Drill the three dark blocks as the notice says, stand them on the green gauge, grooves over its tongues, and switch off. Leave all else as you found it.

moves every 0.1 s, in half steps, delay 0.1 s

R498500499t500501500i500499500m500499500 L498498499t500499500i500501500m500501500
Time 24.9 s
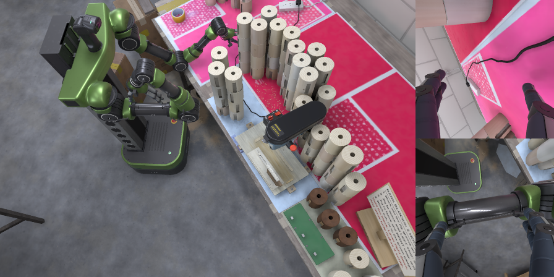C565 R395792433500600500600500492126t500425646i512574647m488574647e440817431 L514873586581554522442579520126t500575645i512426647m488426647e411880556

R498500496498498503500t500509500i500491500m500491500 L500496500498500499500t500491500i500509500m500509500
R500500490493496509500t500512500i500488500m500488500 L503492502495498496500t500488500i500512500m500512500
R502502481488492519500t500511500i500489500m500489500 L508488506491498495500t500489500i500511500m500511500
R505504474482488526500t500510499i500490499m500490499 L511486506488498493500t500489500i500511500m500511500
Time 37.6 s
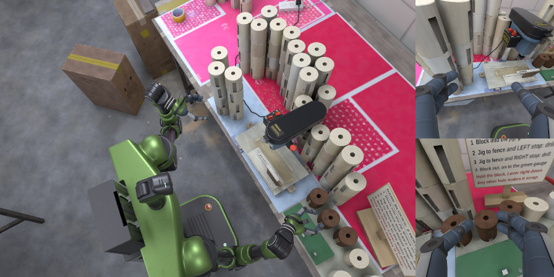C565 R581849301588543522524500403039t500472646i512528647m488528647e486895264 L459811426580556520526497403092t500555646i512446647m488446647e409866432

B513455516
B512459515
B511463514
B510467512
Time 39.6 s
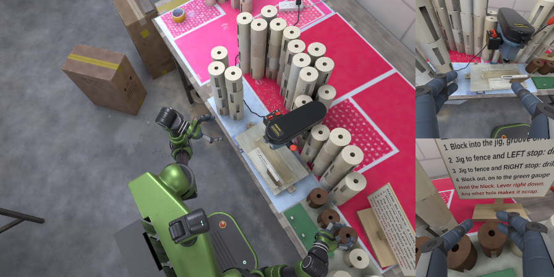C565 R607848287585543530533500406039t500472646i512528647m488528647e516894242 L473810400578556527535497406092t500555646i512446647m488446647e423865402

R500452497e500454500 L498452496e500454500
R500442497e506448502 L498440496e499442507
R498438499e510446503 L500436497e500438510
R498442499e506448502 L500440497e501442506
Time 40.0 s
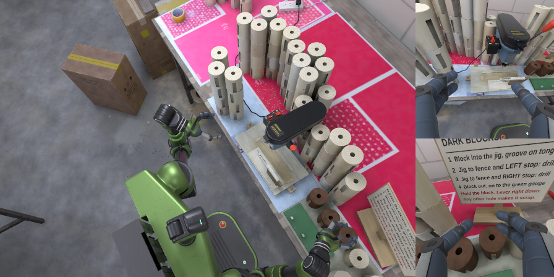C565 R607841287585543530533500406039t500472646i512528647m488528647e517887242 L473803400578556527535497406092t500555646i512446647m488446647e423858402

R497446498e502448501 L500446497e502448501
R498448496e500448500 L500448497e501450498
R500448497e500448500 L500446497e500448500
R500446497e502448501 L500444497e502446501
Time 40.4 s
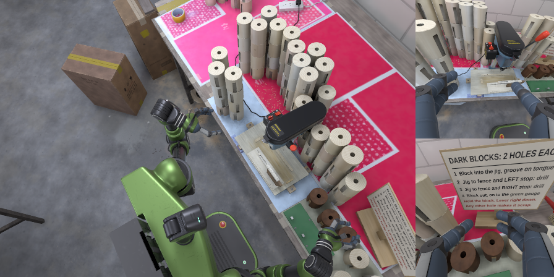C565 R607831287585543530533500406039t500472646i512528647m488528647e518878242 L473793400578556527535497406092t500555646i512446647m488446647e423848403

R500448497e500448500 L500446497e500448500
R500448497e500448500 L497448498e500448500
R500450497e498450499 L497450498e501452498
R500448497e500450500 L498448496e501450498
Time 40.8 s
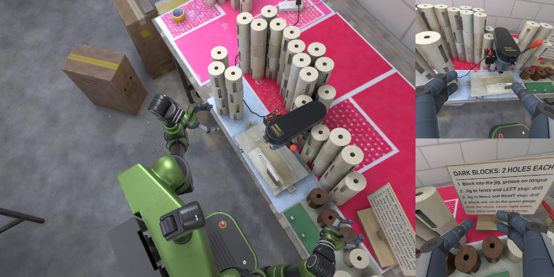C565 R607822287585543530533500406039t500472646i512528647m488528647e518868242 L474784400578556527535497406092t500555646i512446647m488446647e423839403

R500448497e500448500 L500446497e503448500
R500448497e500448500 L500446497e503448500
R498448499e500448500 L500448497e503450500
R497450498e497450500 L500450497e501452498
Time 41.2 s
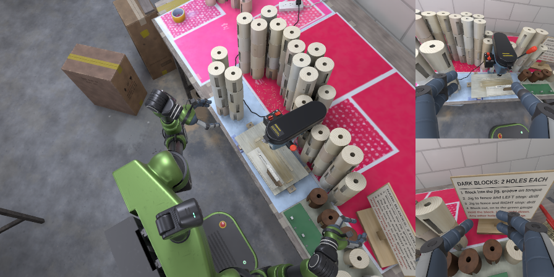C565 R607814287585543530533500406039t500472646i512528647m488528647e518859242 L473776400578556527535497406092t500555646i512446647m488446647e423829403

R497448498e500450500 L498448496e501450498
R500448497e500448500 L498446496e502448501
R500448497e500448500 L498448496e501450498
R500450497e498448499 L500448497e501450498
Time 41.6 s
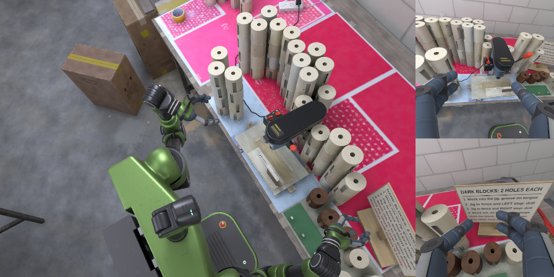C565 R607804287585543530533500406039t500472646i512528647m488528647e518851242 L473766400578556527535497406092t500555646i512446647m488446647e423821403

R500454497e494450498 L500454497e504456495
R500462497e487454497 L500462497e503464490
R498474496e490468497 L498474496e503476490
hold
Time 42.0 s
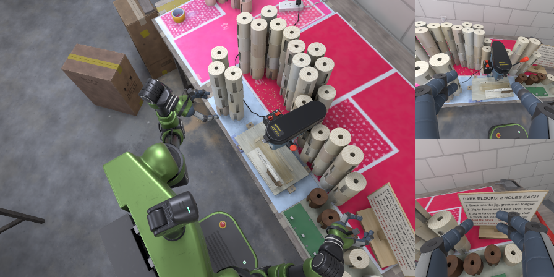C565 R607796287585543530533500406039t500472646i512528647m488528647e517842242 L473758400578556527535497406092t500555646i512446647m488446647e423813402

hold
hold
L503496500
L519502508495498496500
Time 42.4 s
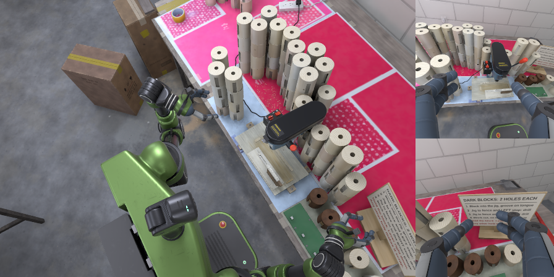C565 R607794287585543530533500406039t500472646i512528647m488528647e516840241 L473756400578556527535497406092t500555646i512446647m488446647e423811401

L541510519493496492500
R500498497 L568524530489494489500
L587538538489492489500
L599550542489490491500
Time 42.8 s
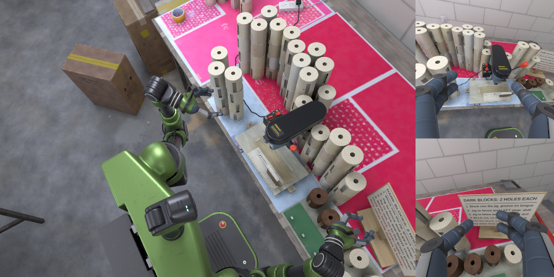C565 R607794287585543530533500406039t500472646i512528647m488528647e516840241 L479758403580554527536493407092t500555646i512446647m488446647e429815399

L602560545492488494500
L602568545494488498500
L599574542496490502500
L597578541498490509500
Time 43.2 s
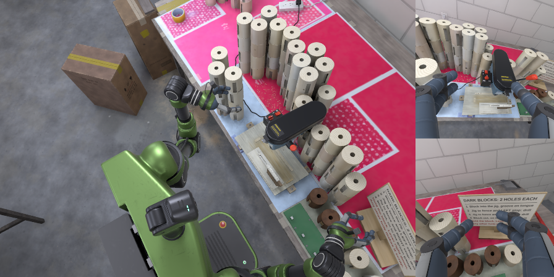C565 R607794287585543530533500406039t500472646i512528647m488528647e516840241 L497768412580553528541485410092t500555646i512446647m488446647e442824388

L596582540500492513500
L595584541502492517500
L593586540504494518500
L592588539504496521500
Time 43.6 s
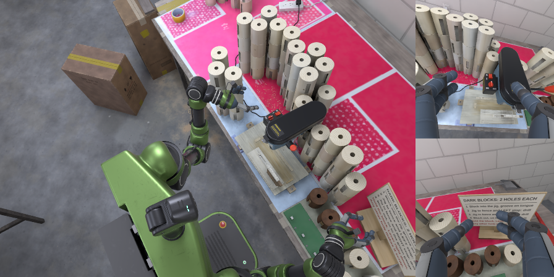C565 R607794287585543530533500406039t500472646i512528647m488528647e516840241 L514782419575558531546487412092t500555646i512446647m488446647e452829380

L587588538504496524500
L581586533504498524500
L569582526504498521500
L551578520503500515500
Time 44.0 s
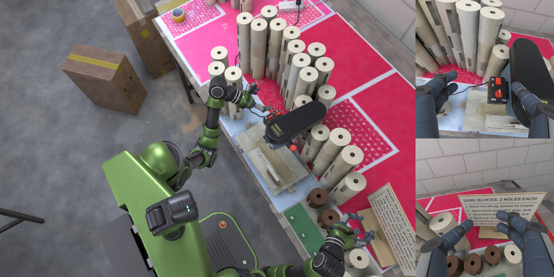C565 R607794287585543530533500406039t500472646i512528647m488528647e516840241 L530798426566567534549495413092t500555646i512446647m488446647e459829375

L533574513
L518562506
L508548503
L503536500
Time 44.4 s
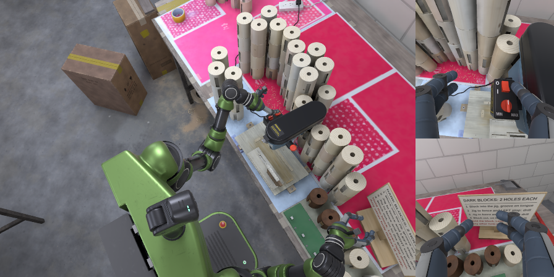C565 R607794287585543530533500406039t500472646i512528647m488528647e516840241 L537812429561571535550500413092t500555646i512446647m488446647e461831371

L501530498
L500520497
L498510499
hold
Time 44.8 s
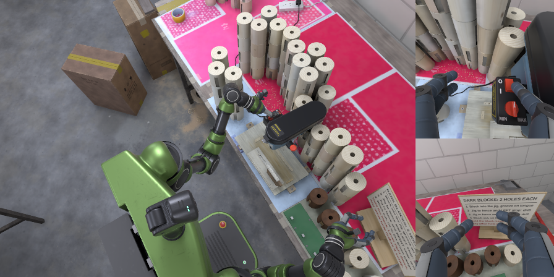C565 R607794287585543530533500406039t500472646i512528647m488528647e516840241 L538818430562571535550500413092t500555646i512446647m488446647e460833369

hold
L498504499
L498506499
L498506499
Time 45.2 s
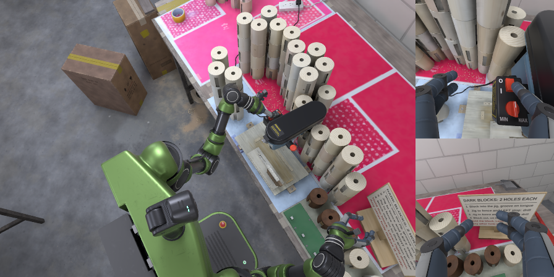C565 R607794287585543530533500406039t500472646i512528647m488528647e516840241 L538818430562571535550499413092t500555646i512446647m488446647e459833368

hold
hold
L498508499
L498510499
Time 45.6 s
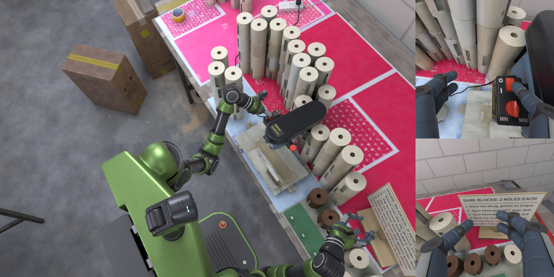C565 R607794287585543530533500406039t500472646i512528647m488528647e516840241 L538818430562570535550499413093t500555646i512446647m488446647e459833368

L500510500
hold
hold
hold
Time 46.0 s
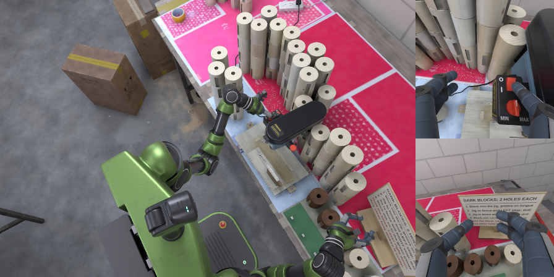C565 R607794287585543530533500406039t500472646i512528647m488528647e516840241 L537819429562570534549498413093t500556645i512446647m488446647e459833368

L498482499
L491462495
L467460484507500495500
L438474469510502487500
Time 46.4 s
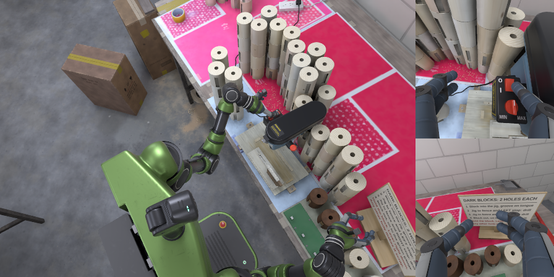C565 R607794287585543530533500406039t500472646i512528647m488528647e516840241 L537816429562571534549499413092t500555646i512446647m488446647e459833369

L408504455513504480500
L394528447514506476500
L392546440513508474500
L401554432513510477500
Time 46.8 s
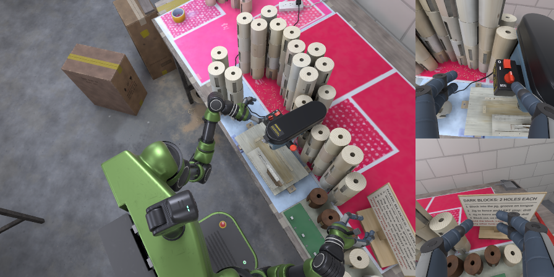C565 R607794287585543530533500406039t500472646i512528647m488528647e516840241 L522817422571560538547500412092t500555646i512446647m488446647e450838359

L424558415510510485500
L452558399506512492500
L487554388500514503500
L512550382496516512500
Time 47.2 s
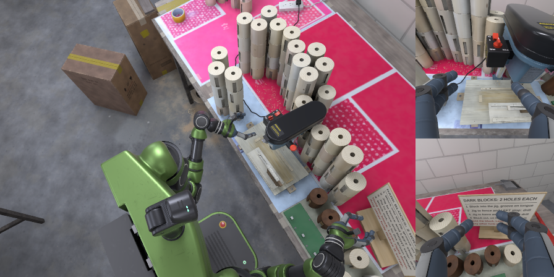C565 R607794287585543530533500406039t500472646i512528647m488528647e516840241 L510827407578551536541501409092t500555646i512446647m488446647e438843336

L529548383494516518500
L534546382494516521500
L537546382494516521500
L539544383494516521500
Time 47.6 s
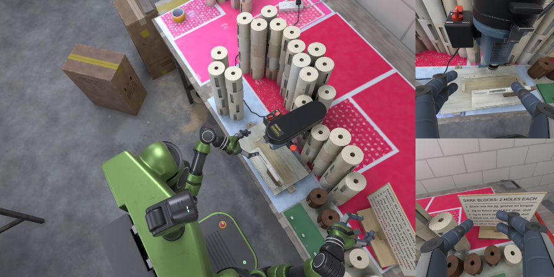C565 R607794287585543530533500406039t500472646i512528647m488528647e516840241 L514835389576559528534502406092t500555646i512446647m488446647e432843322

L543544384492514519500
L548542385494514518500
L555540388493512515500
L563538391494512513500
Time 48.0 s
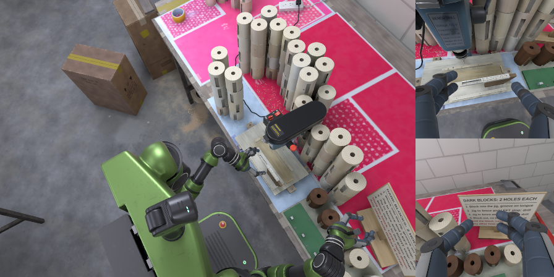C565 R607794287585543530533500406039t500472646i512528647m488528647e516840241 L521843369570569520526502403092t500555646i512446647m488446647e424841318

L573536397494510511500
L583532405495508506500
L595528412
L603524421
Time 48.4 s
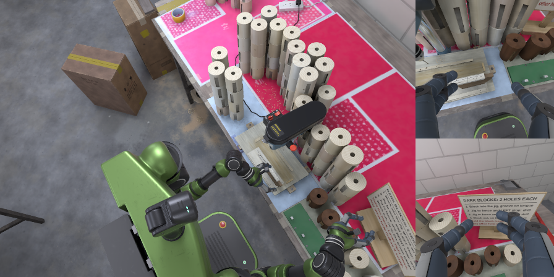C565 R607794287585543530533500406039t500472646i512528647m488528647e516840242 L535850348565574514520501402092t500555646i512446647m488446647e422842324

L611520427499500494500
L613516434
L611514440501500493500
L603512446501500493500
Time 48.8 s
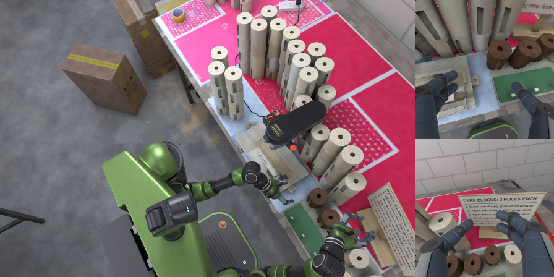C565 R607794287585543530533500406039t500472646i512528647m488528647e516840242 L554854336566573514520501402092t500555646i512446647m488446647e432843331

L585510457501498493500
L563506468
L538502481
hold
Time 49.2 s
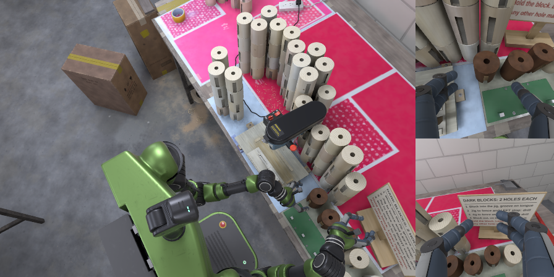C565 R607794287585543530533500406039t500472646i512528647m488528647e516840241 L569856328569571515521501402092t500555646i512446647m488446647e444843332

hold
hold
hold
hold
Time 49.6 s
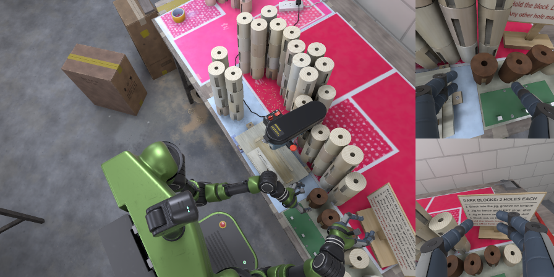C565 R607794287585543530533500406039t500472646i512528647m488528647e516840241 L570856328569571515521500402092t500555646i512446647m488446647e446843332

L497500500
L498500503
hold
hold
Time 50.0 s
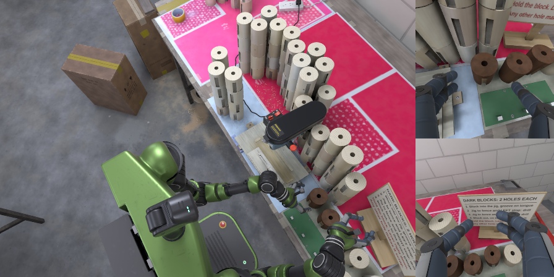C565 R607794287585543530533500406039t500472646i512528647m488528647e516840241 L570856328569571515521500402092t500555646i512446647m488446647e446843332

hold
hold
L497498500
L497500500
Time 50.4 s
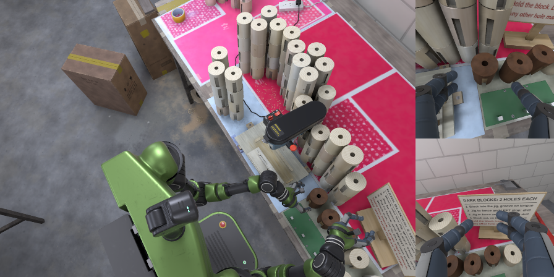C565 R607794287585543530533500406039t500472646i512528647m488528647e516840241 L570856328569571515521500402092t500555646i512446647m488446647e446843332

L505508504498506499500
L514520508498514499500
L528536517500524500500
L537548521500532500500
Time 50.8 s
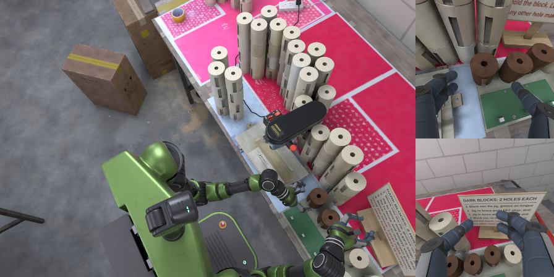C565 R607794287585543530533500406039t500472646i512528647m488528647e516840241 L572858329570571511516500401092t500555646i512446647m488446647e447843332

L547560524500536500500
L553566524500538500500
L553564516500528500500
L551556507500516500500t500498500i500502500m500502500
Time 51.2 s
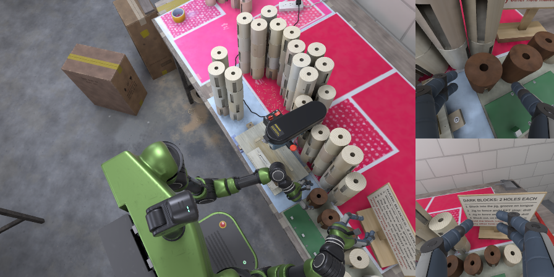C565 R607794287585543530533500406039t500472646i512528647m488528647e516840241 L580869332570571496494500400092t500555646i512446647m488446647e456841335

L544546499t500495500i500505500m500505500
L537538496500502500500
L522524497t500495500i500505500m500505500
R497498500 Lt500495500i500505500m500505500
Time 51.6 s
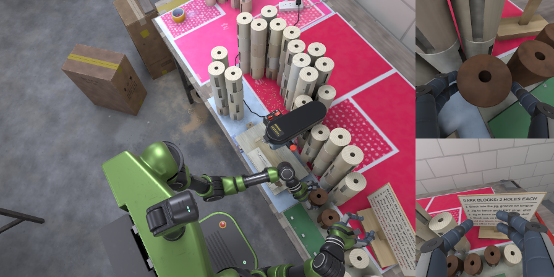C565 R607794287585543530533500406039t500472646i512528647m488528647e516840241 L588877332570571493490500401084t500551646i512450647m488450647e465839337

Lt500495500i500505500m500505500
Lt500495500i500501500m500501500
Li500503500m500503500
Lt500484499i500512500m500512500
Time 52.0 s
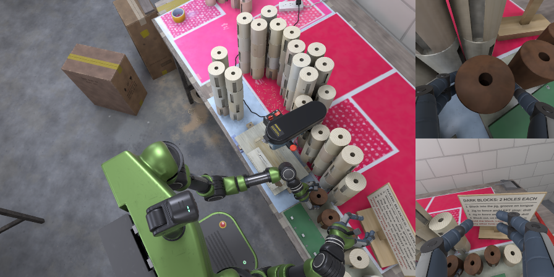C565 R607794287585543530533500406039t500472646i512528647m488528647e516840241 L589878333570571493490500401079t500548646i512452647m488452647e467838337

Lt500472495i500522498m500522498
Lt500468493i500526497m500526497
Lt500467493i500528496m500528496
hold
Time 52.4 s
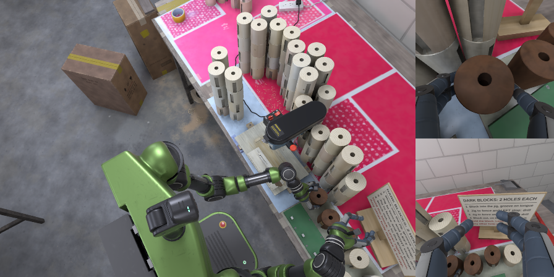C565 R607794287585543530533500406039t500472646i512528647m488528647e516840241 L589878332570571493490500401075t500545645i512453647m488453647e467838337

hold
hold
hold
hold
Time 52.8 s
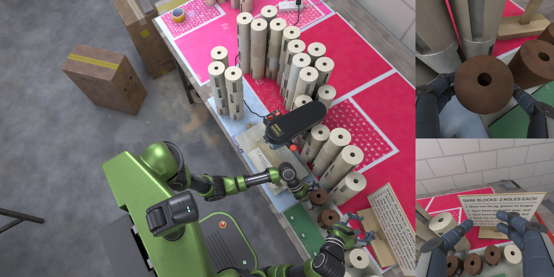C565 R607794287585543530533500406039t500472646i512528647m488528647e516840241 L589878332570571493490500401075t500545645i512453647m488453647e467838337

L494478498497498500500
L484456495494496501500
L463446486486488504500
L439448477477482507500
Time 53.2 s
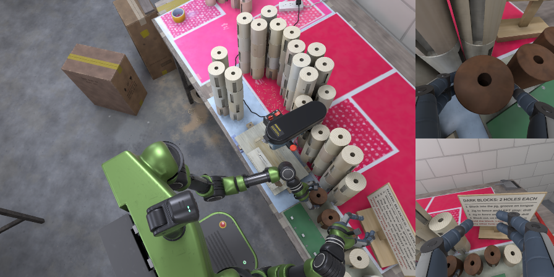C565 R607794287585543530533500406039t500472646i512528647m488528647e516840241 L588876332570571493491499400075t500545645i512453647m488453647e466839337

L423456472469476511500
L415458472466472511500
L413462478464472513500
L413464485464472513500
